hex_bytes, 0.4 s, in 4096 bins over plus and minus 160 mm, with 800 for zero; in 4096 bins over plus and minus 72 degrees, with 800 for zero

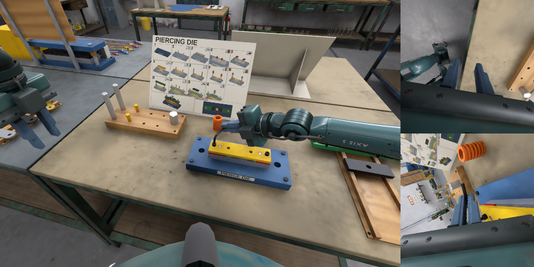R 82 378 435, -69 49 53, 39 87 -30, 5. L -331 270 278, -1 100 -1, 27 1 96, 30. Base. Head 0 43. Camera 481, 0 68 73, 100 0 0

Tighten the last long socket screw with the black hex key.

80C7E58238017B77E0FF5800800800800800800BAD800800800800800
